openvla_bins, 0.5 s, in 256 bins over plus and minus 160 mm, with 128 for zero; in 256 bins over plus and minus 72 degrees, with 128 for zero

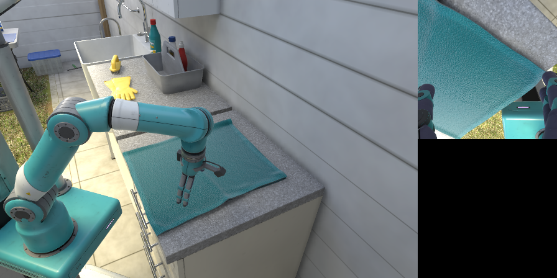R -46 126 803, -6 70 71, -41 63 -66, 106, tips 0 -64 122, 10 63 123, -10 63 123. Camera 1578, 0 -81 -58

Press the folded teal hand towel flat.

121 198 51 135 149 157 254 128 128 128 128 128 128 128 128 128
